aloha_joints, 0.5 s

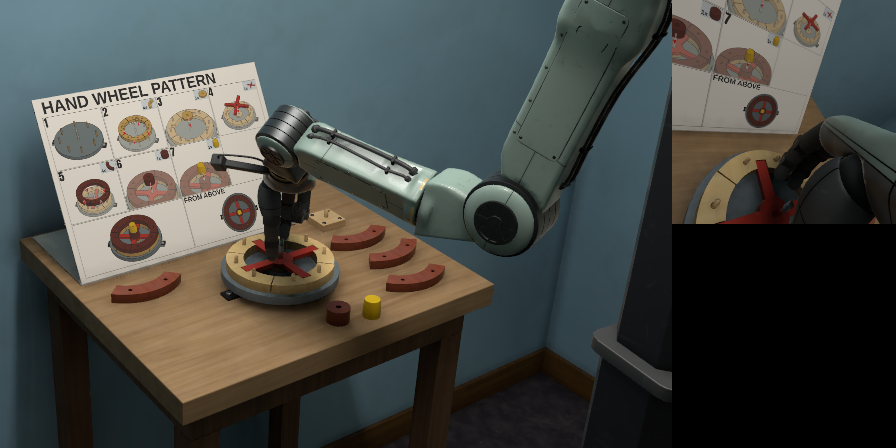R joints -28 9 88 -32 -79 64, 591 157 78, 2 2 -100, 82 -58 0, 52, tips 19 21 148, 31 92 150, 9 92 150, -13 49 76. Torso joints 839. Base. Camera -701 858 854, 75 -48 -45, -51 -86 6
[-0.481, 0.162, 1.543, -0.563, -1.385, 1.122, 0.45, 0.019, 0.021, 0.148, 0.031, 0.092, 0.150, 0.009, 0.092, 0.150, -0.013, 0.049, 0.076, 0.839, 0.000, 0.000, 0.000]

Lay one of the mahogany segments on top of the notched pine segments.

[-0.559, 0.113, 1.562, -0.560, -1.089, 1.081, 0.35, 0.019, 0.026, 0.149, 0.031, 0.085, 0.150, 0.008, 0.085, 0.150, -0.013, 0.049, 0.079, 0.839, 0.000, 0.000, 0.000]
